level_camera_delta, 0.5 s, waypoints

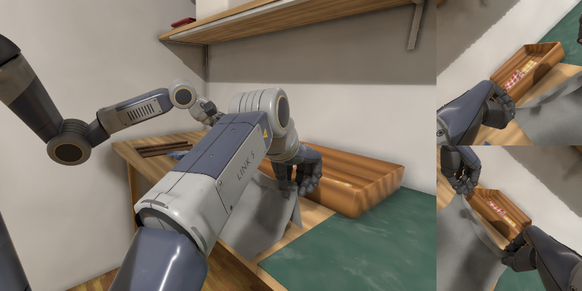R 152 217 452, 15 97 19, 65 -24 72, 0, tips 15 35 126, 22 49 125, 4 51 126, -13 47 122, -28 49 109. L 63 203 651, 23 97 10, -89 25 -39, 0, tips 16 -41 122, 21 -54 124, 4 -54 124, -13 -51 122, -27 -53 109. Base. Camera 1070, 0 27 96, 100 -1 0

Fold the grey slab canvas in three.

R485504490500500500500t501521493i498492496m500494497r500500500l500501500 L475499482500500500500t501495498i500505498m500501500r500500500l500500500
